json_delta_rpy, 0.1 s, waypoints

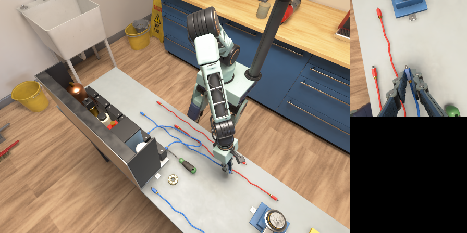R 396 313 82, 0 28 -96, 100 1 0, 13. Base. Camera 791 365 976, -42 -39 -82, -66 75 -2

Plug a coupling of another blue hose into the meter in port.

{"arm": {"position": {"x": 5.8, "y": 22.4, "z": 70.8}, "rotation": {"roll": 3.4, "pitch": 0.2, "yaw": -0.5}, "grip": 0.00}, "base": {"forward": 0.1, "left": -0.5, "turn_left": 0.0}}
